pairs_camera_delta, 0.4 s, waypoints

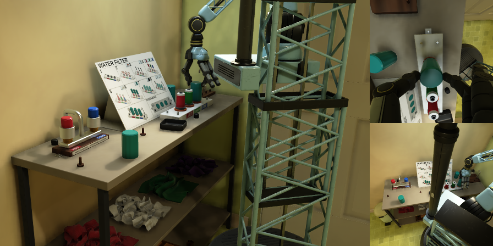R 58 -204 2022, 1 96 29, 84 15 -52, 51, tips 0 -38 175, 30 105 173, 0 36 178, -30 107 171. Camera 1400, 3 -95 -30

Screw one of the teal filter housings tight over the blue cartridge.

position x=+0 y=+1 z=-1 rotation rx=-1.2 ry=+42.1 rz=+13.4 grip=-14 thumb thumb_x=+0 thumb_y=+17 thumb_z=-4 index index_x=+0 index_y=+4 index_z=-3 middle middle_x=+0 middle_y=-29 middle_z=-9 ring ring_x=+0 ring_y=+2 ring_z=-1
